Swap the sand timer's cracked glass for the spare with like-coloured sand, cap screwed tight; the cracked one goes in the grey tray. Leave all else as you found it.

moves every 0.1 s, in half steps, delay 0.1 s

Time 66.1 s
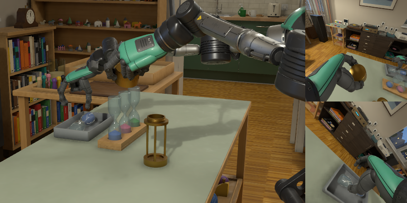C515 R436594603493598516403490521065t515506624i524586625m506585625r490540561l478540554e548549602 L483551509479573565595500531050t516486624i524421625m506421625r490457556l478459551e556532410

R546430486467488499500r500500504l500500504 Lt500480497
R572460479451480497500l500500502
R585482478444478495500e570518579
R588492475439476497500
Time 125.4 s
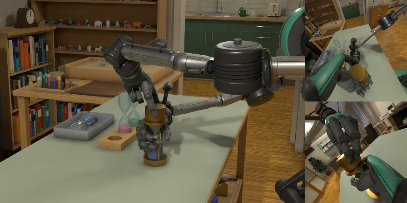C515 R504603540539516409409492460021t516529623i520581626m504548625r487563621l473568609e587586617 L499584547538593500500500400050t515486624i524421625m506421625r490458556l478458551e540542467

R497500497500530500500t498511498i501497500m502488493 L501496496498470502500t501500500i500499500m500500499r500501500e494490443
R494500499498546500500l499499500 L501496496498450502500t501501500m500499500r500501500
R490500498498566502500t499510498r500499500 L501498494500430500500t501501500i500498500m500498500e502474400
R488500499500580500500m502487493l500499500 L503500495500418500500t501502500i500498500m500498500e509444408
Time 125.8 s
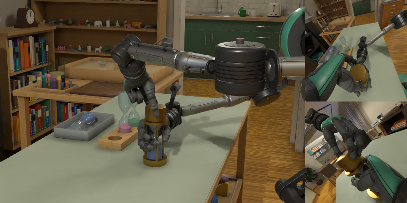C515 R502603539514516402402491484018t514530623i521579626m503547625r487562621l472567609e598587620 L499584547536593510528499404054t514489624i524420625m506420625r490458556l478458551e539539451

R491500502500576500500l500499500 L507502495500422500500t501503500i500496500m500496500
R493500505498566500500 L507502497502432500500t501504500i500496500m500496500r500500503l500502504e514420466
R491498502498560500500m501489493r500501500l500499500 L505500497502438500500t500502500r500501503l500501503
R491498502498558502500 L503498497500440500500m500498500r500502507l501502506
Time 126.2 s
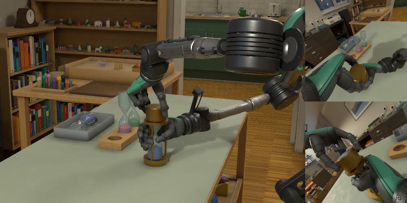C515 R498604539468517407405491531017t515531622i521579626m505547625r487561621l472566609e608590619 L499584547526593526570500429060t515491624i524416626m506416625r490458557l478458551e541527442

R493498505500558502500 L505500497500442500500r500501505l500500503e516432520
R494498507500558500500 L506500499500442500500l500500503e504476517
R493498505498558500500t500509499m503488493r500499500l501499500 L504498501500440500500r500499503l500500502e493510511
R492498506498570500500 L504498501500428500500r500500502
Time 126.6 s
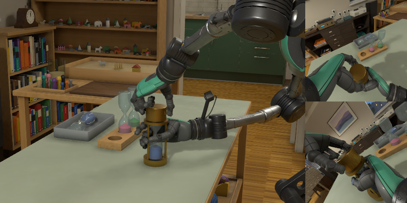C515 R495604541429516431430491570017t514531622i521579626m503547625r487562621l472566609e614602604 L500584546511593536595500470062t515492624i524415626m506415625r490459563l478460557e544515445

R492498510500584500500 L504498501502412502500r500500502
R495498511500586500500e471540356 L505496503501410504500l500500501
R498498510498578500500e439518398 L505496503500418502500r500500501
R499496506498550500500e444506446 L503498503498448500500
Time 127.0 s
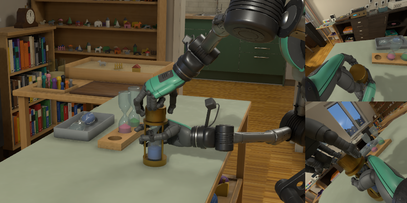C515 R492604546403516482480491598018t514530623i521579626m503547625r487561621l473566609e609610577 L500584546488592537595500531062t515492624i524415626m506415625r490459565l478460558e543514459

R500496502498520500500 L502500502498480500500l501501501
hold
hold
L502500500
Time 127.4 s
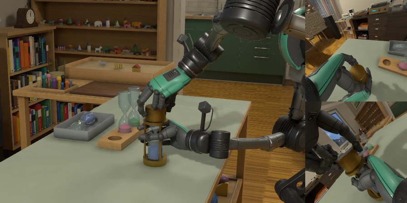C515 R492604547401516496495491599018t514530623i521579626m503547625r487561621l473566609e606611574 L500584547482593534589501545062t515492624i524415626m506415625r490459566l479461560e543514462

hold
L502502500
L502504500
hold
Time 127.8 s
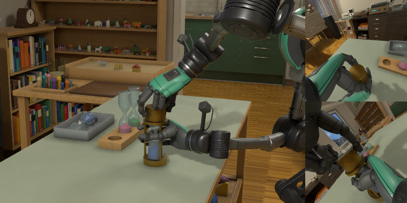C515 R492604547401516496495492600018t514530623i521579626m503547625r487561621l473566609e606611574 L500584547482593533589500545062t515492624i524415626m506415625r490459566l479461560e543514462

L502500502
hold
Rt501510498i499499500m503487493r500501500l499499500
Lt500497500i500502500m500503500
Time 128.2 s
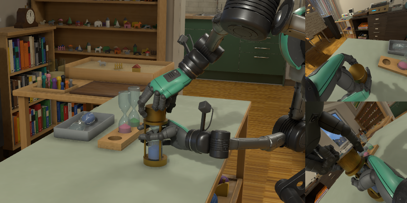C515 R492604547401516496495492600018t514530623i521579626m503547625r487561621l473566609e606611574 L501585547483593533589500545062t515492624i524415626m506415625r490459566l479461560e543514463

L498500498t500495500i500505500m500505500
L497500495t500495500m500505500
Rm502488493r500499500l501501500 L499500496500502500500t500495500i500505500m500505500
L500498498500506500500t500501500i500505500m500505500
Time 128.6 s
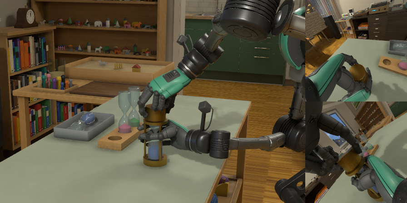C515 R492604547401516496495492600017t515531622i520579626m504547625r487562621l472565609e606611574 L500585546483593534589500545054t515488624i524420626m506419625r490459566l479461560e543514462

L500498500500516500500t500501500i500501500m500501500
Rl500499500 L500500500500528500500t500484498i499507499m500506498r500500499l500500499
L498500500500546498500t502467493i499513497m499513496r500500497l500500497e500498453
R500498498 L496500499500560498500t503457488i498520496m499519495
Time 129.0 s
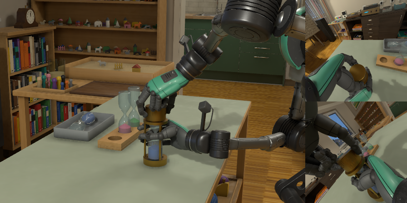C515 R492604547401515496495492600017t515531622i520579626m503547625r487561621l472566609e606611574 L500585547491593536597500525050t515486624i524421625m506421625r490460565l479461559e543514456

L496500499500566500500m499519495r500500497l501500497
L496500499502566500500t503458487i498523495m500521494r500500497l501499498e502512447
L498500500500566498500l501499498
L498500502500566498500r500500497l500500498
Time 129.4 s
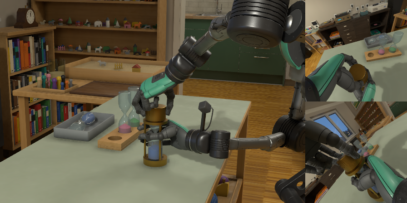C515 R492604547401516496495492600017t515531622i520579626m503547625r487561621l472566609e606611574 L500585546509593536597500476049t515486624i524422625m506422625r491460561l479460555e543516444

L497500503500564500500l500500498
L495500503500564500500r499500497l500500498
L497500503500564500500
L497500503502564500500m500520494r500499498l500499498
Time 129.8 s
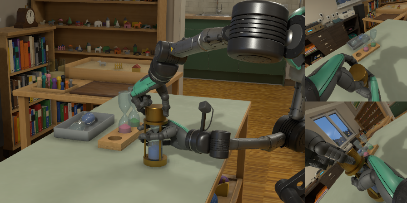C515 R492604547401515496495492600017t516531622i520579626m503547625r487561621l472565609e606611574 L499584546524593529579499439049t516486624i524422625m506422625r490460559l479460553e542523442

L499500506502566500500
L501498506502568500500
L501498506500568500500t499457486r499499499l500499499
L501498506500568500500e495524585
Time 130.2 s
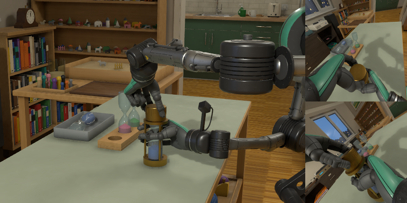C515 R492604547401516497496492600017t516531622i520579626m503547625r487561621l472565609e606611574 L499585547534593516542500409049t520486625i523422625m506424625r491459557l479459552e540538447

Rt499509499i501500500m502486491r500501500 L501496504500562500500t496457486m500517495r499499499
L502496502500554500500
L502496500500536500500t493457486r500499499
R502498500500500500500t499510498m501487493r500499500 L502498498500482500500
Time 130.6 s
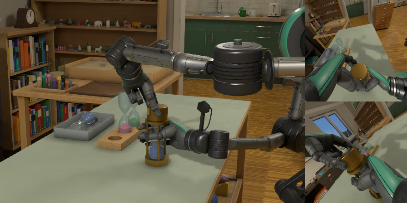C515 R492604547401516498497492600018t515530623i520579626m504548625r487562621l472565609e605611573 L499585547538592501502500400048t522486625i522421625m505424625r490458556l478458551e540542467

Lt491458486m501516495
Rm501486492
hold
Rr500501500l501500500
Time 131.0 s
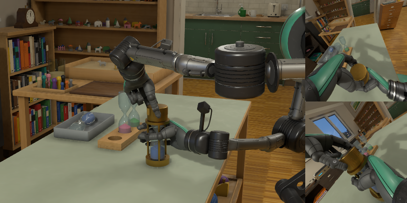C515 R492603547401515499497491600017t515532622i520579626m504548625r487561621l472565609e605611573 L499585547538592505515500401048t517486625i523421625m505424625r490457556l478458551e539542460

Rt500504499m500493496 L500500500500500502500t496478496i500512499m501509498
R504498499t499500500m501500500r500499500l499500500e497498514 L500500498502494502500t500499500i500500501m500501500
Rt500499500i500501500m500501500r500501500l499501500e494498519 L500498498502492500500t500501500i500499500m500499500
R504498499t500499500i500502500m501501500r500502500l500502500e494498519 L498498500t500501500i499498500m499498500
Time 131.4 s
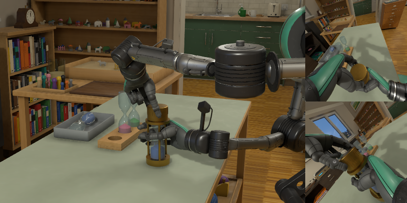C515 R492603547401515498497491600020t514529622i520579626m504550626r487561621l472566609e604610575 L499584547537592507519500402052t517488625i524420626m506423625r490457556l478458551e539542458

R506498501t500499500i500503500m500501499r500503500l500503500e492498517 L496496501t500501500i500498500m500498500
R506498501t500498500i500504500m500502499r500503500l500503500e492496517 L498492502t499501500i500497500m500497500
Rt500490501i500509500m501510500r500511500l498512500e493498511 L496486499t499507499i500492500m500492500r500500503l500501503
R502498500t501481501i500516499m500521500r500516501l501513500 L494478499t498512499i500487500m500487500r500501504
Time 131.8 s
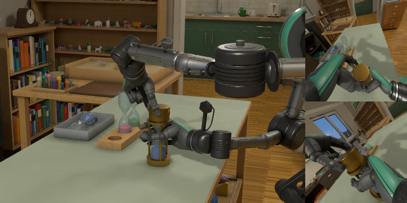C515 R493603547401515498497492600029t514525623i521585626m504553625r487566621l472571610e602610578 L498583547537592507519500402059t517491625i524416626m506419625r490458556l478459551e539541458

R504500501t501474501i500522498m500530501r500521501l500518500 L490474498r500502507l501502506
R504500501t501476500i500515499m499531500r500519501l501516498 L488468497t499505500i500495500m501493500l500501504
R506498499t500482500i500506500m500528500r500518500l500515496 L490464498500498500500t499500501i500501500r500500504l500500503
R508498500t500487500i500501500m500522500r500515499l501511495 L495462497t500498501r500500502l500500502e500474500
